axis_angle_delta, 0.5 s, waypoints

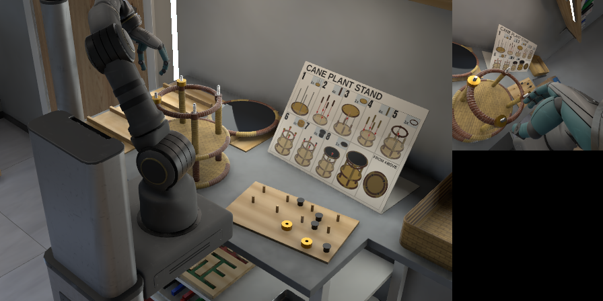R 291 296 334, -1 0 -100, 38 -92 0, 42, tips 12 12 104, 18 67 106, 4 67 105. Base. Camera -671 -830 1005, 63 56 -53, 67 -74 1

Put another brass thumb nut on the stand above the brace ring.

position: 3.5 -7.3 3.5; rotation: 0.15 0.61 0.78 33.4; gripper: 4.2; thumb: 0.0 0.0 0.0; index: 0.0 0.0 0.0; middle: 0.0 0.0 0.0
